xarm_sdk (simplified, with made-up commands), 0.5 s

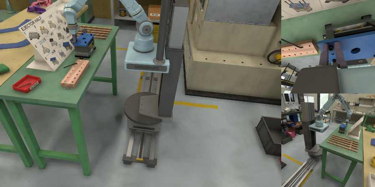R 537 142 947, 0 1 -100, -6 -100 -1, 16. Base. Camera 18 1475 1597, 2 -78 -63, -100 -7 4
arm.set_servo_cartesian([537.2, 142.5, 946.8, -179.6, -0.1, -3.5])
arm.set_gripper_position(186)
base.move(0.0, 0.0, 0.0)

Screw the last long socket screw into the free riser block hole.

arm.set_servo_cartesian([522.3, 146.0, 946.8, -179.7, -0.2, -3.7])
base.move(-0.1, -0.3, -0.1)
